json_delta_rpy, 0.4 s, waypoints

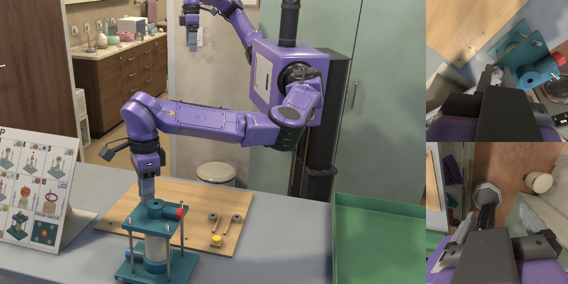R 360 -225 399, 0 0 -100, 0 -100 0, 94. L 558 502 179, 0 0 -100, -21 98 0, 25. Base. Camera 552 1303 676, -17 -90 -41, -98 18 3

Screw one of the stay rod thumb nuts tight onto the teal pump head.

{"right": {"position": {"x": 0.1, "y": -0.2, "z": -0.3}}, "left": {"position": {"x": 0.2, "y": 0.0, "z": -0.2}, "rotation": {"roll": 0.1, "pitch": -0.3, "yaw": 0.6}, "grip": 0.43}}
